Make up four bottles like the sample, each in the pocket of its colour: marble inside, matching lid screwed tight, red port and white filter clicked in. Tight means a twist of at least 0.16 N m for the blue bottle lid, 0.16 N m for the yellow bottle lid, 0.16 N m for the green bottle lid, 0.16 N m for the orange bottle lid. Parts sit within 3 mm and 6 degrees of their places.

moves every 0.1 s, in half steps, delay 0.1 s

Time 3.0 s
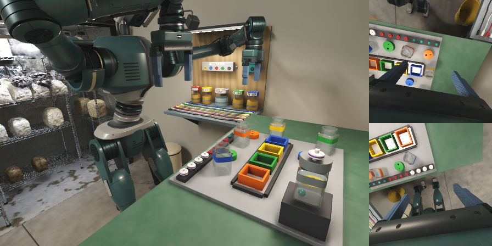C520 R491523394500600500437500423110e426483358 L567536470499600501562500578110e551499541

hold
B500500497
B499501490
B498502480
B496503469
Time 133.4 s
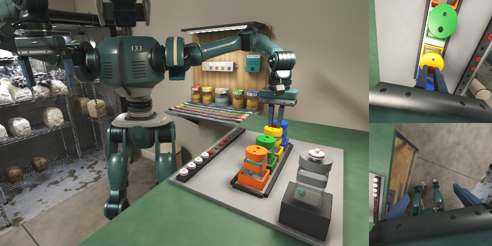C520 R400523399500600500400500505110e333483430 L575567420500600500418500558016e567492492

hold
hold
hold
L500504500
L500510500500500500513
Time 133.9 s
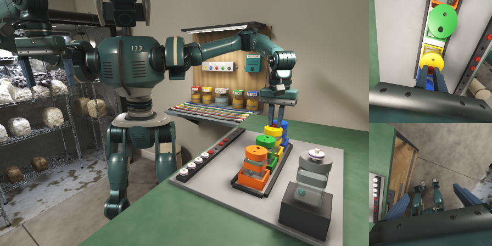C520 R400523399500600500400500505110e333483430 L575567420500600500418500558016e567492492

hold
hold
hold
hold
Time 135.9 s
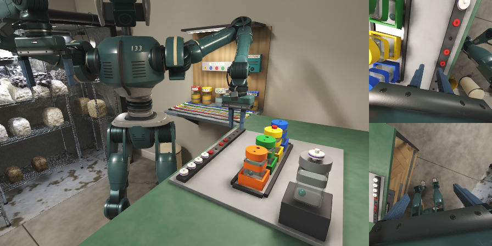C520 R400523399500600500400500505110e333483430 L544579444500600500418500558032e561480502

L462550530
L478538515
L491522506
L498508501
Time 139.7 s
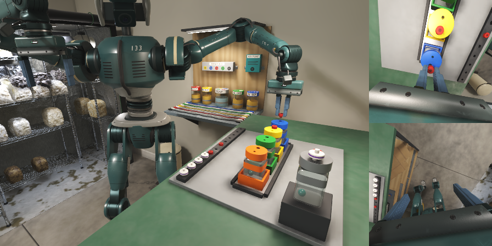C520 R400523399500600500400500505110e333483430 L588563438500600500419500558016e562482504

L502510499
L502518499
L500520500
L500520500
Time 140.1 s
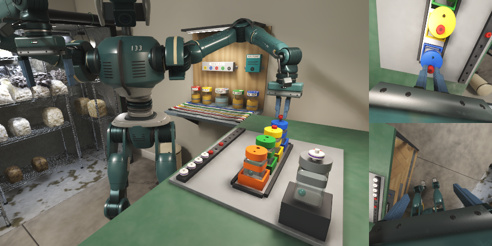C520 R400523399500600500400500505110e333483430 L588566438500600500419500558016e562483503

L500524500
L500530500
L500530500
L499536498
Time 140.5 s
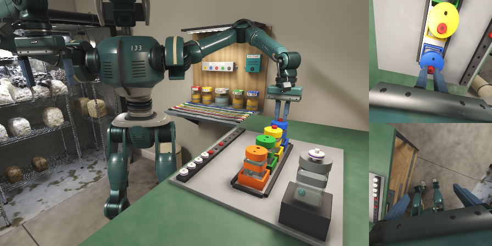C520 R400523399500600500400500505110e333483430 L588568439500600500418500558016e563483502

L499540498
hold
L499526498e503512501
L499512498
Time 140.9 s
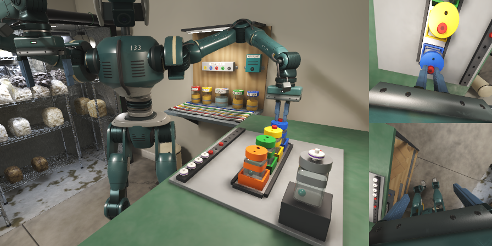C520 R400523399500600500400500505110e333483430 L588568439500600500418500558016e563484502

L499498498
L499488498
hold
L498490501
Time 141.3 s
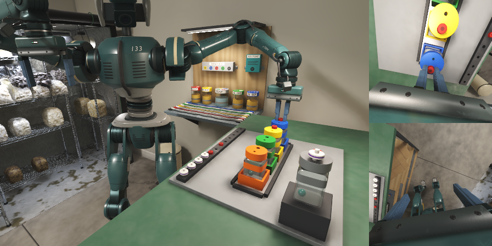C520 R401523399500600500400500505110e333483430 L588567438500600501418500558016e563484503

hold
hold
hold
L500506500
L500512500500500500513
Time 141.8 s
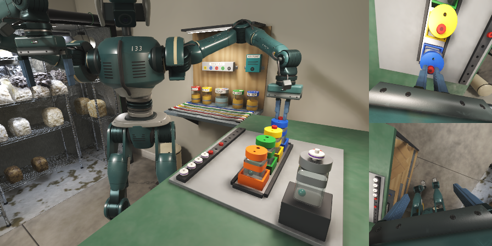C520 R401523399500600500400499505110e333483430 L588566438500600500418500558016e562483503

hold
hold
hold
L500498500
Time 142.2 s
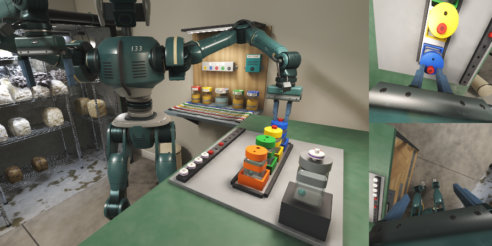C520 R400523399500600500400500505110e333483430 L588568438500600500418500558029e563484503

L498484501
L489470500
L464472501
L434486502
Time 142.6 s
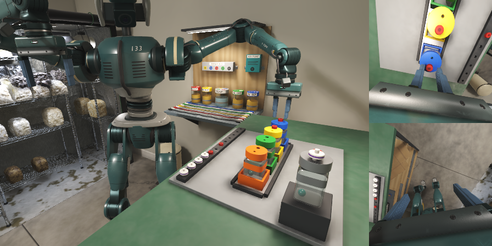C520 R400523399499600500400499505110e333483430 L583563439500600500418500558029e561482504

L408508502
L393528501500502500503
L389542501e501496497
L389548501e509506486
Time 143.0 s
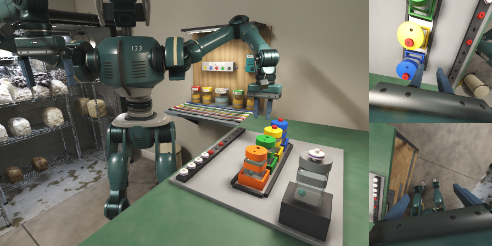C520 R400523399499600500400499505110e333483430 L564568439501600500419501559032e560479505

L391554502e515514473
L394558503e520522462
L402556502
L412554500
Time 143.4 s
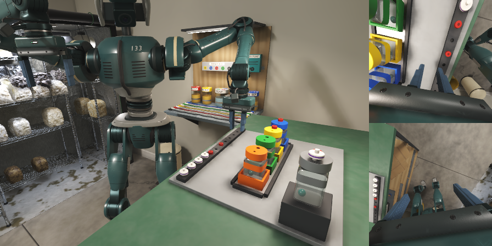C520 R400523399499600500400499505110e333483430 L543579439501600500419501559032e564483498

L432546501499498503500
L457534500
L480518499
hold
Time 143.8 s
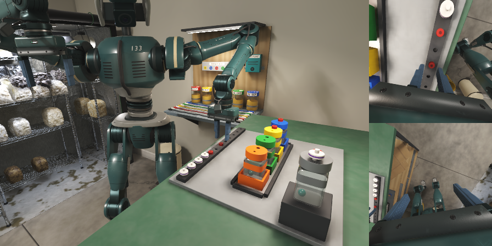C520 R400523399500600500400500505110e333483430 L532587439500600500419500558032e567490491

hold
hold
L501516502
L501530502
L500530500
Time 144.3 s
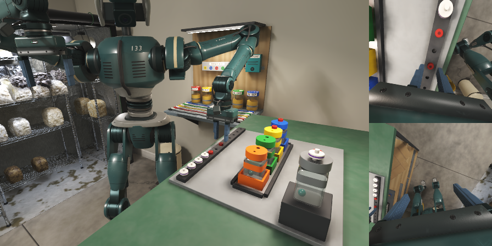C520 R400523399500600500400500505110e333483430 L532589439500600500419500558032e567492490

L502520499
L500510500
L500504500
L500502500
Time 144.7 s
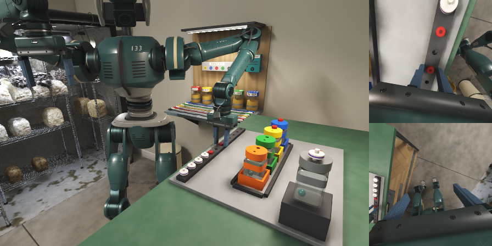C520 R400523399500600500400500505110e333483430 L532593439500600500419500558032e568493488

hold
L500500500500500500477
hold
hold
hold
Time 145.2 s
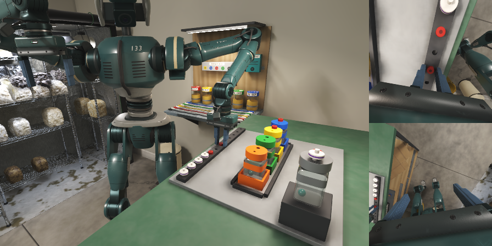C520 R400523399500600500400500505110e333483430 L532593439500600500419500558018e568493488

hold
hold
L500498500500500500493
L500484500
L502468499
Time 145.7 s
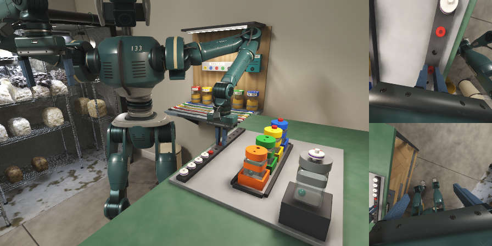C520 R400523399500600500400499505110e333483430 L532592439500600500419500558016e568493489

L510446487
L523432472
L539428450
L550434435
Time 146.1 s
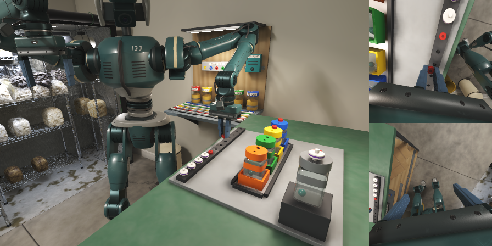C520 R400523399500600500400500505110e333483430 L537579434500600500419500558016e566488493

L557442426
L560450423
L563456419
L563462419
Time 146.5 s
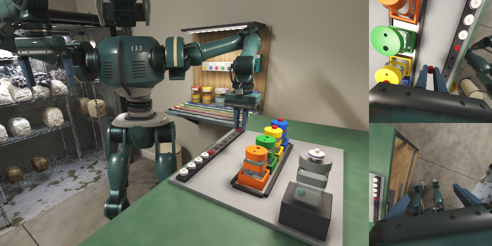C520 R400523399500600500400500505110e333483430 L551566416499600500419499558016e568494488

L560470423
L555476431
L543488446
L529498465
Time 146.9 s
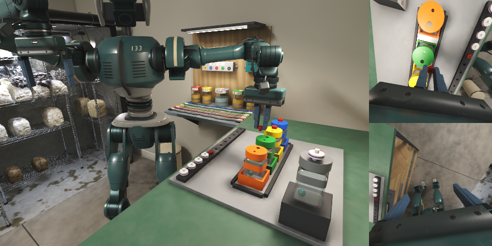C520 R400523399500600500400500505110e333483430 L560563404499600500419499558016e570506478

L514502482
hold
hold
hold
L503510501
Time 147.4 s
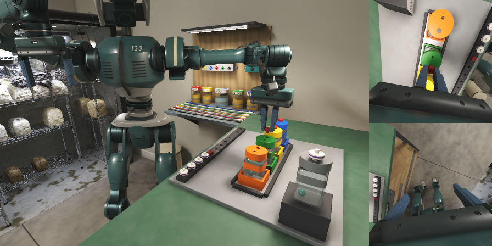C520 R400523399500600500400500505110e333483430 L562563401500600500419500558016e569508476

L503520501
L502524499
L500522500
L500526500
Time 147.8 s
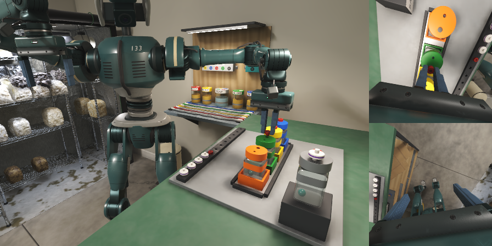C520 R400523399500600500400500505110e333483430 L562566401500600500419500558016e569509476

L500528500
L500532500
L500540500
L502542499
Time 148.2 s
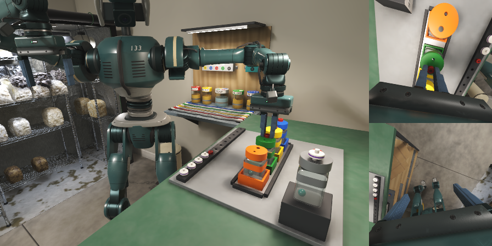C520 R400523400500600500400500505110e333483430 L562568402500600499418500558016e569508476

L502542499502502499500
L502528499
L502514499
L502500499
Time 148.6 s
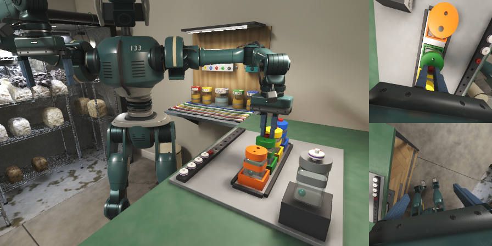C520 R400523399500600500400500505110e333483430 L562568402500600500419500558016e569509476

L500490500
L500488500
hold
hold
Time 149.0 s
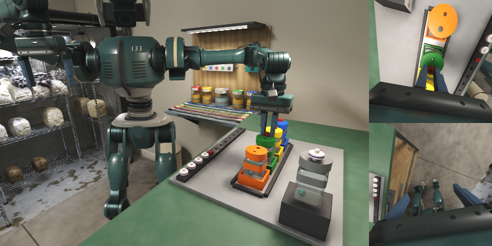C520 R400523399500600500400500505110e333483430 L562567402500600500419500558016e570508476

hold
L500506500
L500510500500500500513
hold
hold
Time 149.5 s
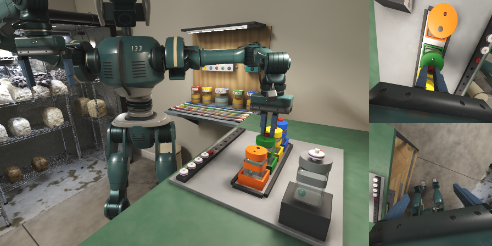C520 R400523399500600500400500505110e333483430 L562568402500600500419500558024e569508476

hold
L500498500
L498486501
L493472503
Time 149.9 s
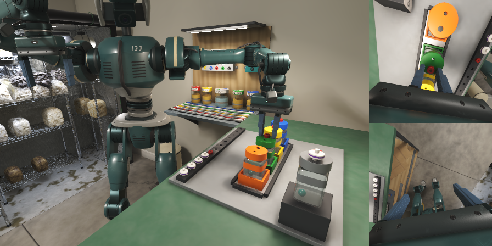C520 R400523399499600500400499505110e333483430 L562567402500600500419500559029e569508476

L475470512
L453478523
L430500536
L415520542500500500503
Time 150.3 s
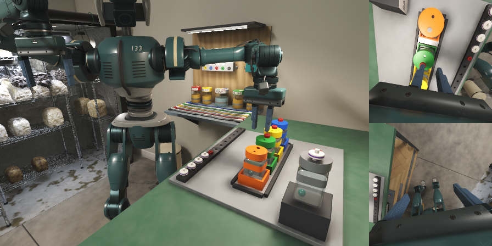C520 R400523399500600500400499505110e333483430 L551564407500600500419501559029e570504479

L410538544
L410546544
L412554543
L415560542501500502500
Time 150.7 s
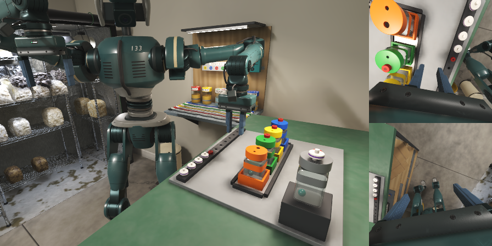C520 R400523399499600500400499505110e333483430 L534572415501600499419501558032e569503480

L427562537
L437560531
L457550521
L477538511
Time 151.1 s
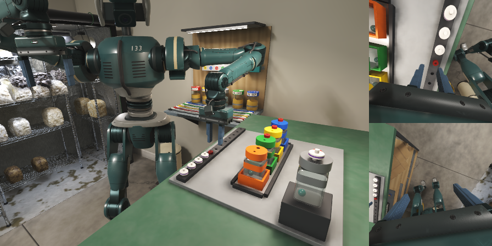C520 R400523399500600500400499505110e333483430 L521584422500600500419500559032e569510476

L491522504
hold
hold
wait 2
L500514500
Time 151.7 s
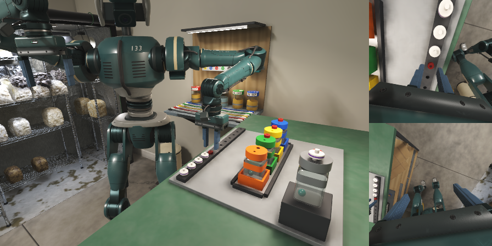C520 R400523399500600500400500505110e333483430 L520587422500600500419500559032e569512475

L499528498
L499528498
L500518500
L500510500
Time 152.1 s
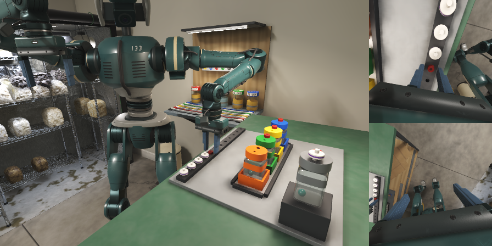C520 R400523399500600500400500505110e333483430 L520592422500600500419500559032e569514474

L500506500
hold
hold
L500500500500500500476
